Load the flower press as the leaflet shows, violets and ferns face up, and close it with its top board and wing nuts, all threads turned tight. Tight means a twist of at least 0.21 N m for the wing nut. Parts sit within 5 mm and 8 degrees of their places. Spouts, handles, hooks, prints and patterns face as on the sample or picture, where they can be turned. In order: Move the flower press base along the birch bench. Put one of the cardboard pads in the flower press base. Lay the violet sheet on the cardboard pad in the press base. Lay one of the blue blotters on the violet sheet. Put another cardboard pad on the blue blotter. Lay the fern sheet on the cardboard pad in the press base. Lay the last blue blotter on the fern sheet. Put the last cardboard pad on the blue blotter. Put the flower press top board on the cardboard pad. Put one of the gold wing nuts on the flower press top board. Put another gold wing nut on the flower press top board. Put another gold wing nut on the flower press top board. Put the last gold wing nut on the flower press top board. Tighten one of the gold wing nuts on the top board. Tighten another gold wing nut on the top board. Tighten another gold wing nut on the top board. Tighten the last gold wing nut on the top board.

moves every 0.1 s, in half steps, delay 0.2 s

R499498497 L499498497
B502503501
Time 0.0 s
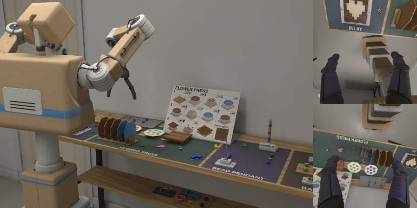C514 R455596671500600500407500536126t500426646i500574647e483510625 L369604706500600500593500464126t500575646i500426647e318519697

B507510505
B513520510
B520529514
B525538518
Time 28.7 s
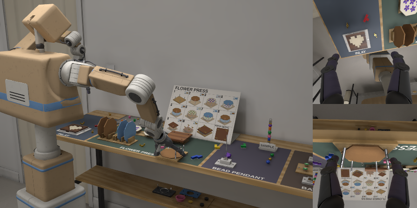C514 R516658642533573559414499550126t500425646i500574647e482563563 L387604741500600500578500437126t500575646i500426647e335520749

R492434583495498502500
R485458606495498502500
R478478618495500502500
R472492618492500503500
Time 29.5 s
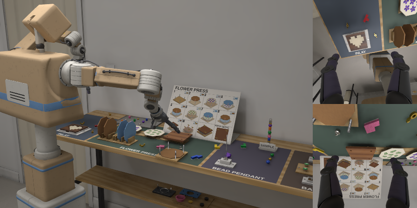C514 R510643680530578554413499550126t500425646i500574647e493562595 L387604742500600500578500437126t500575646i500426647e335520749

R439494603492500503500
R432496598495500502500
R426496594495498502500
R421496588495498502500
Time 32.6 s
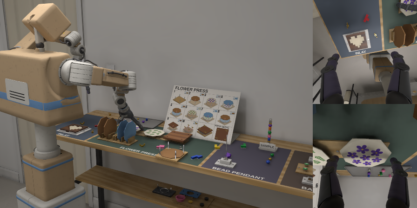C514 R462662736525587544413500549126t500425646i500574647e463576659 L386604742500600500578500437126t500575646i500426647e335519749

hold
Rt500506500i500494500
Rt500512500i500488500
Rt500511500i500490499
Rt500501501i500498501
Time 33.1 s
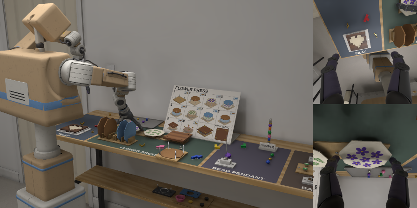C514 R462662736525587544413500549118t500432647i500567648e462576659 L386604742500600500578500437126t500575646i500426647e335519749

Rt500503502i500494503
Ri500491503
Rt500506501
R500498496
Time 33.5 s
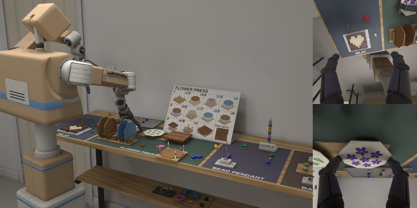C514 R462662736525587544413500549112t500435647i500564648e462576659 L386604742500600500578500437126t500575646i500426647e335519749

Rt500506501i500493501
Ri500492501
hold
Rt500506500i500491501
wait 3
R499488497
R499476497
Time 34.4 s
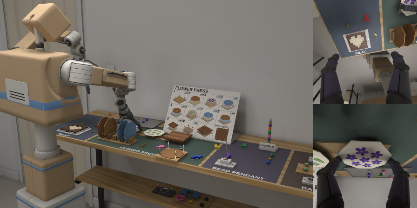C514 R462662736525587544413500549112t500435646i500564647e463576658 L386604742500600500578500437126t500575646i500426647e335519749

R501448498
R502422494
R507406481e530442490
R518398464e541434477
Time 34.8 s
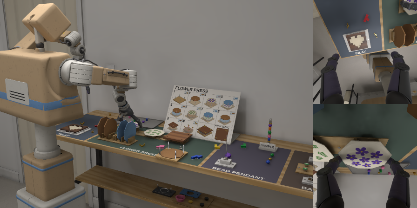C514 R462650735525586544413500549112t500435646i500564647e465571658 L386604742500600500578500437126t500575646i500426647e335519749

R536394439
R551404417
R561428401
R566452388
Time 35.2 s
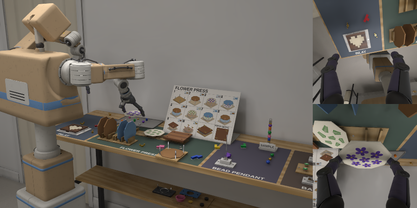C514 R469632725525586544413500549112t500435646i500564647e477558648 L386604742500600500578500437126t500575646i500426647e335519749

R567478387497502501500
R567490387
R567498387e540500378
R567498387e528502371
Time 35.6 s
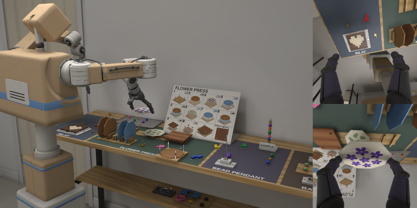C514 R485626699525586544413500550112t500435646i500564647e490555625 L387604742500600500578500437126t500575646i500426647e335519749

R566498388e515504371
R567502387e503506368
R566512390500502500500
R566526388
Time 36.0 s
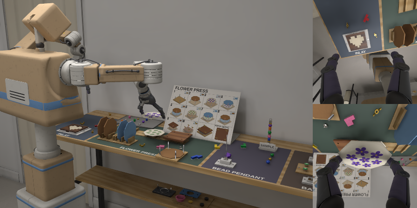C514 R500626675525587544413500550112t500435646i500564647e494556597 L387604741500600500578500437126t500575646i500426647e335519749

R563554391
R562580395
R553588411
R542582428
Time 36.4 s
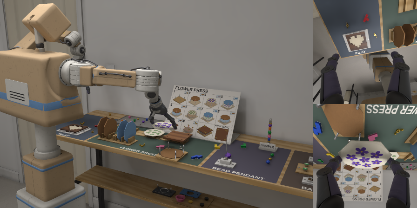C514 R512637656525587543414499551112t500435646i500564647e488560574 L387604741500600500578500437126t500575646i500426647e335519749

R524558454
R510530478
R501510492
hold
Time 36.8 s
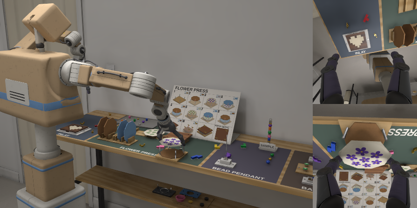C514 R519651645525587543414499551112t500435646i500564647e486562569 L387604742500600500578500437126t500575646i500426647e335519749

hold
hold
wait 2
R494496504
Rt500507502
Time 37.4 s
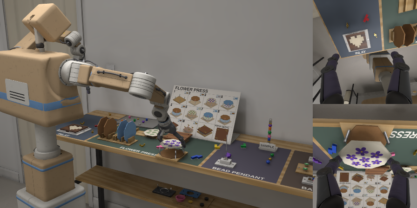C514 R519651645525587543414500551112t500435646i500564647e485562568 L387604741500600500578500437126t500575646i500426647e335519749

R495496502
hold
hold
hold
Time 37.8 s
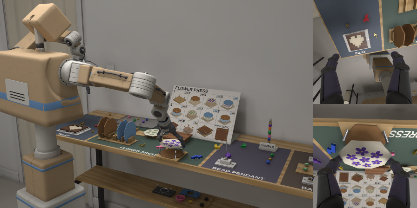C514 R518651645525587543414500551111t500436647i500564647e486562569 L387604741500600500578500437126t500575646i500426647e335519749

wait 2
R498506499498502499500
R498516499
R497524501
R498528499
R496528499
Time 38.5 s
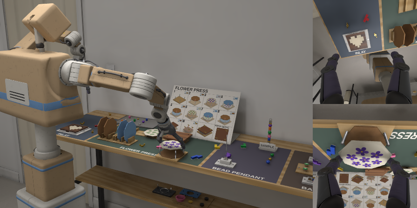C514 R519655646525587542414500551111t500436647i500564647e486564570 L387604742500600500578500437126t500575646i500426647e335519749

R496528499
R496524499
R498518499
hold
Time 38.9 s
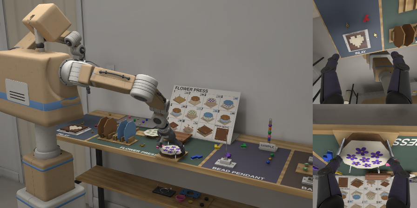C514 R519661645525587542414500551111t500436647i500564647e487566573 L387604741500600500578500437126t500575646i500426647e335519749

R496500499
hold
hold
hold
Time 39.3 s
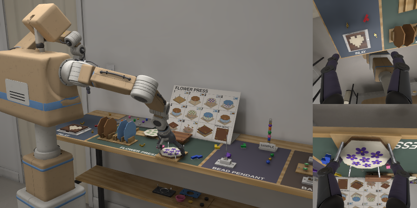C514 R519662645526587542414500551111t500436647i500564647e487567573 L387604741500600500578500437126t500575646i500426647e335519749

hold
Rt500503501i500495501
Rt500499500i500500501
Rt500498500i500502500
Rt500496500i500504500
Rt500492500i500507500
Ri500507500
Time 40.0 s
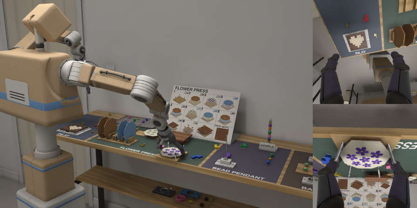C514 R519662645526587542414500551117t500433647i500567647e487567573 L387604741500600500578500437126t500575646i500426647e335519749

Rt500496499i500504499
hold
hold
Ri500501500
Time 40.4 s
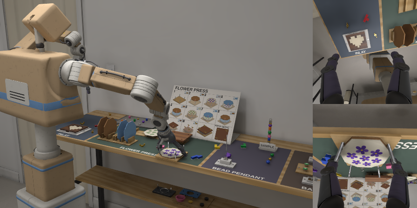C514 R519662645526587542414500551126t500426646i500573647e487567573 L387604741500600500578500437126t500575646i500426647e335519749

R497488501
R497472501
R492448505502504505500
R482422513504508512500
R467408526507518526500
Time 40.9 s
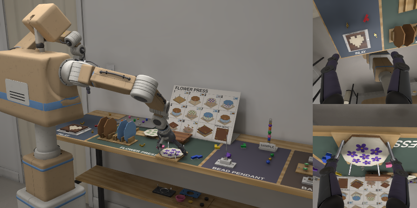C514 R518659645525587542414500552126t500426646i500574647e487565571 L387604742500600500578500437126t500575646i500426647e335519749

R449406543510530547500
R433420558510542564500e520480538
R419442572507550578500e523486556
R413466576500554584500
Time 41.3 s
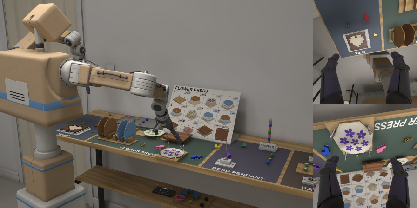C514 R510641652511589545427476565126t500426646i500574647e488560573 L387604741500600500578500437126t500575646i500426647e335519749

R410484577492556587500
R408494578486554587500
R408498578479550584500
R409498576472548584500
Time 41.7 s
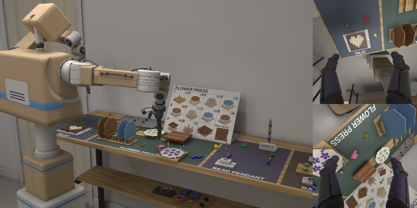C514 R492636668476586546482450585126t500426646i500574647e492562587 L387604742500600500578500437126t500575646i500426647e335519749

R411498575465544581500
R421504566464536572500
R437514553468528556500e489532584
R454522536477518538500
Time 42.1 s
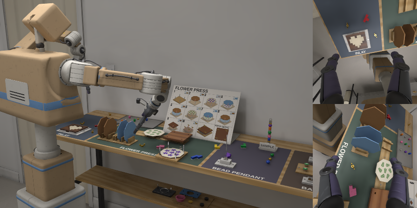C514 R471636686440569541539481590126t500426646i500574647e492569607 L387604742500600500578500437126t500575646i500426647e335519749

R474522518488510519500
R487516506495504507500
hold
R498500499500500500500
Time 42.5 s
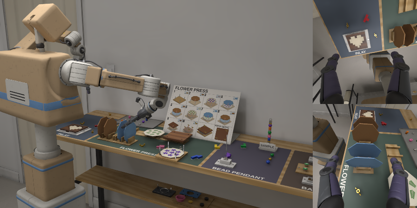C514 R465640691432562539549500587126t500426646i500574647e490574615 L387604742500600500578500437126t500575646i500426647e335519749

hold
hold
R496496499
hold
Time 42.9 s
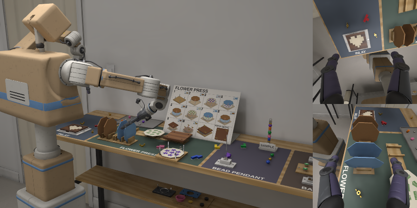C514 R465641691431562539549500587126t500426646i500574647e490574616 L387604742500600500578500437126t500575646i500426647e335519749

hold
R497496497
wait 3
R496510499
R496522499
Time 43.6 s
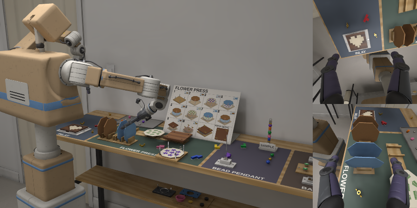C514 R465640691431562539549500587126t500426646i500574647e490574615 L387604742500600500578500437126t500575646i500426647e335519749

R496530499
R496532499
R496530499
R496524499
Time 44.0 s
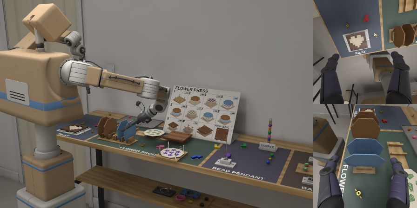C514 R465646690431562539549500587126t500426646i500574647e489577617 L387604742500600500578500437126t500575646i500426647e335519749

R496512499
R496502499
R496498499
hold
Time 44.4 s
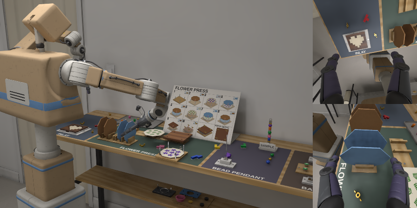C514 R465651690431562539549500587126t500426646i500574647e488578619 L387604742500600500578500437126t500575646i500426647e335519749

Rt500505500i500494500
Rt500512500i500488500
hold
Rt500502501i500497501
Rt500504502i500492503
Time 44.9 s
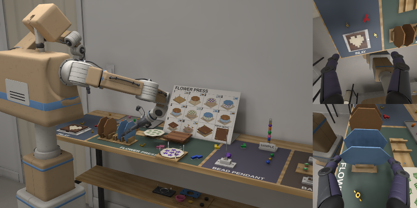C514 R465651690431562539549500587113t500435646i500565647e488579619 L387604742500600500578500437126t500575646i500426647e335519749

Ri500491503
Rt500506501
Rt500506501i500492501
hold
Rt500506501i500491501
Rt500507501
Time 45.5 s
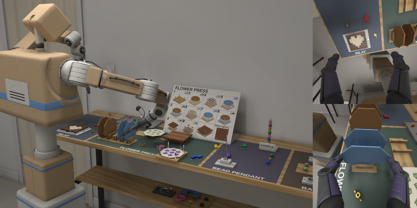C514 R465651690431562539549500587112t500435647i500564648e488579619 L387604742500600500578500437126t500575646i500426647e335519749

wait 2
R496488499
R496476499
R498456499
R499440497501500498500
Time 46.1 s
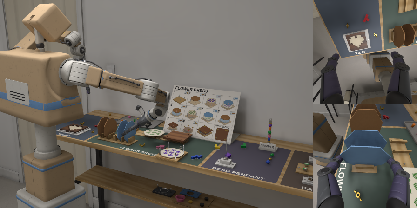C514 R465649690432562539549500587111t500436647i500564647e489578618 L387604742500600500578500437126t500575646i500426647e335519749

R505442491507496492500
R514456480515492482500
R534474462527486463500
R553488445536478445500
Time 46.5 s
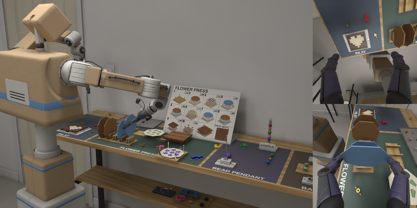C514 R468638688436565541545488588111t500436647i500564647e491573611 L387604742500600500578500437126t500575646i500426647e335519749

R569494432540468430500
R577494422540462419500
R583496418536456411500t500506501i500489502
R580496419528454410500
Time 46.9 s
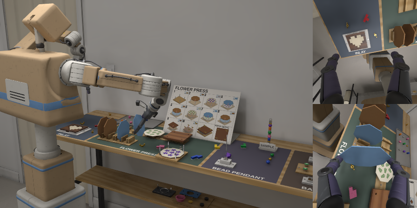C514 R484637673464579551507448585111t500436647i500564647e492566590 L387604741500600500578500437126t500575646i500426647e335519749

R582496420519450405500
R579500421510452407500
R581514422502452406500
R575528426495456412500
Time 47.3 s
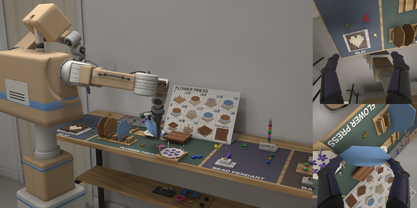C514 R503638657502583555443456569112t500436647i500564647e486561570 L387604741500600500578500437126t500575646i500426647e335519749

R562546440489464427500
R548558452488472442500
R528548472492484465500
R509528486496492481500
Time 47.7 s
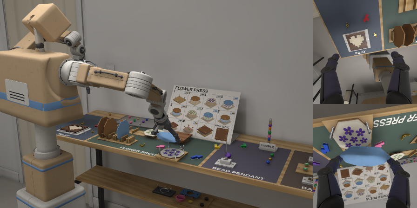C514 R517648645528580553415495553111t500436647i500564647e482561562 L387604741500600500578500437126t500575646i500426647e335519749

R500510496
hold
hold
R497498501
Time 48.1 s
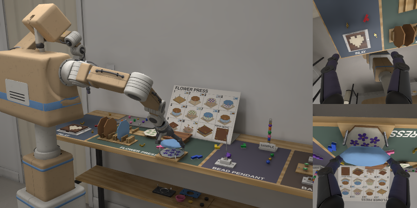C514 R518651644531579553414500551111t500436647i500564647e482562562 L387604741500600500578500437126t500575646i500426647e335519749

hold
hold
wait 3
R496506499499500497500
R496516499
